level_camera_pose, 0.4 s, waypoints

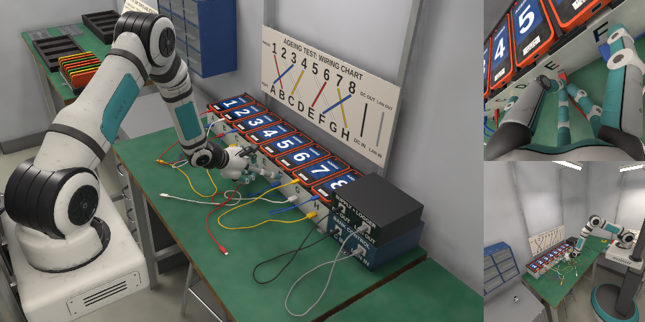R 31 812 1133, 64 60 48, -50 80 -33, 2, tips 0 -7 144, 94 -30 143, 6 10 146, -7 6 145, -95 -31 143. Base. Camera 861, -1 57 82, 100 1 0
R508703533564560548450580467002t500500500i500500500m500500500r500500500l500500500 B500500500

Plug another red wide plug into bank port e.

R509704535577542548464591477001t500502498i503499498m498496497r503500499l498499499 B500501500
